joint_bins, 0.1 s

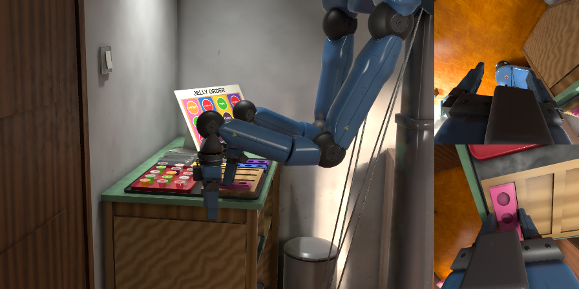R joints -21 2 111 -8 -103 35, 458 -101 51, 21 -6 -98, -28 -96 0, 54. L joints 1 19 90 0 -109 -1, 545 224 57, 0 0 -100, 0 -100 0, 94. Torso joints 697. Base. Camera 680 1712 524, -10 -98 -19, -99 10 1

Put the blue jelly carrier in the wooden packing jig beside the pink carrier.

128 128 129 128 126 128 146 128 128 128 128 128 128 255 128 128 128 128
